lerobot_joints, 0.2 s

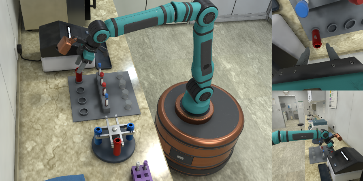R joints -4 7 90 -5 57 10, 826 37 106, 44 -4 -89, 8 100 0, 54. Camera 1034 1314 1225, -27 -66 -70, -95 31 8
{"j1.pos": -3.9, "j2.pos": 6.7, "j3.pos": 89.6, "j4.pos": -4.8, "j5.pos": 57.3, "j6.pos": 10.3, "grip.pos": 49}

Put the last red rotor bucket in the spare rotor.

{"j1.pos": -3.9, "j2.pos": 6.8, "j3.pos": 92.0, "j4.pos": -4.9, "j5.pos": 54.8, "j6.pos": 10.6, "grip.pos": 49}
